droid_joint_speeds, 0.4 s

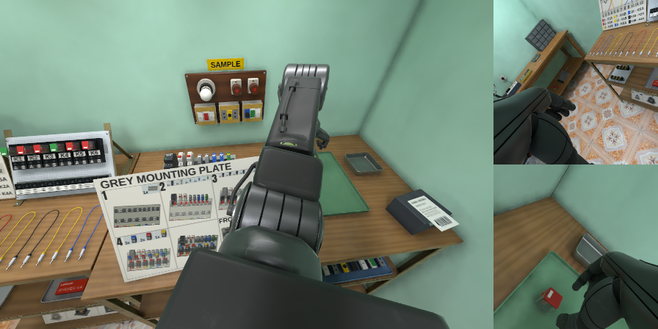R joints 6 106 -100 58 -47 42 -79, -47 -793 893, 1 1 -100, -93 -36 -1, 21, tips 12 16 105, 13 63 105, 5 36 62, -8 34 56, -18 33 50. L joints 140 61 -123 114 87 -68 52, 506 256 1161, 0 0 -100, -100 0 0, 81, tips 13 10 103, 18 -89 104, 3 -90 105, -11 -90 102, -24 -88 86. Torso joints 731. Base. Head -75 43. Camera 72 -82 1407, 19 -71 -68, -97 -26 0

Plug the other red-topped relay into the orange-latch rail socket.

[0.03, -0.14, -0.12, -0.16, 0.14, -0.02, -0.08, 0.75, 0.000, 0.000, 0.000, 0.000, 0.000, 0.000, 0.000, 0.000, 0.000, 0.000, 0.000, 0.000, 0.000, 0.000, 0.000, 0.00, 0.01, 0.00, 0.00, 0.00, 0.00, 0.00, 0.00, 0.000, 0.000, 0.000, 0.000, 0.000, 0.000, 0.000, 0.000, 0.000, 0.000, 0.000, 0.000, 0.000, 0.000, 0.000, 0.000, 0.000, 0.000, 0.000, 0.00, 0.00]
